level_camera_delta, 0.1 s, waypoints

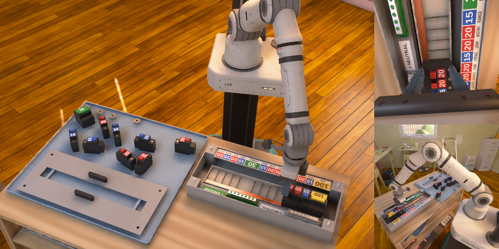R 299 1113 911, -1 100 1, 40 0 92, 52. Base. Camera 2003, -1 68 73, 100 2 0

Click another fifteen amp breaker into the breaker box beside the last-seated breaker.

R440480530499500499500 B499500500
